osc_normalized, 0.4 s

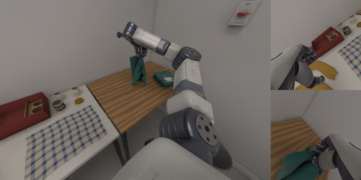R 506 -638 280, 2 -18 -98, 10 -98 18, 0, tips 16 43 122, 22 59 126, 5 57 124, -13 53 121, -28 55 110. L 488 260 262, 25 -7 -97, -94 24 -26, 51, tips 15 -14 124, 21 -80 126, 4 -80 125, -13 -80 122, -27 -83 110. Base. Head -52 40. Camera 103 -67 526, 47 -60 -64, -79 -62 0

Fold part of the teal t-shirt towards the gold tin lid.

[-0.060, -0.292, 0.092, -0.091, -0.019, 0.268, 1.00, 0.000, 0.000, 0.000, 0.000, 0.000, 0.000, 0.000, 0.000, 0.000, 0.000, 0.000, 0.000, 0.000, 0.000, 0.000, 0.000, 0.000, 0.000, 0.000, 0.000, 0.000, -0.08, 0.000, 0.000, 0.000, 0.000, 0.000, 0.000, 0.000, 0.000, 0.000, 0.000, 0.000, 0.000, 0.000, 0.000, 0.000, 0.000, 0.000, 0.000, 0.000, 0.000]
